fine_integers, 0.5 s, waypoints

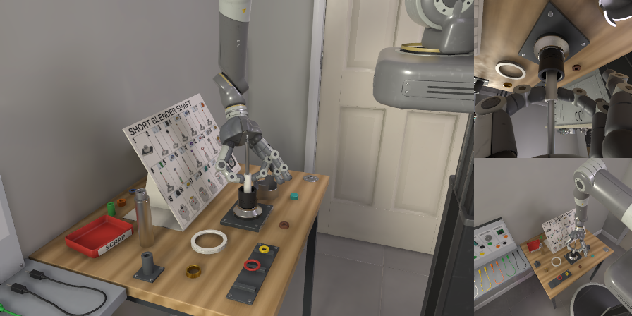R 448 31 892, -34 44 -83, -82 -57 3, 15, tips 0 -23 157, 30 95 176, 0 15 160, -30 96 176. Base. Camera 155 885 1326, 33 -87 -38, -94 -35 -1
44785,3112,89158,-24752,13011,7737,1481,0,-2293,15748,3034,9495,17614,0,1518,16012,-3034,9609,17618,0,0,0

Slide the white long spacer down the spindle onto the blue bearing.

44816,3083,88730,-24756,13014,7654,18,0,-1993,15648,3034,9461,17629,0,919,15713,-3034,9573,17634,4,0,0
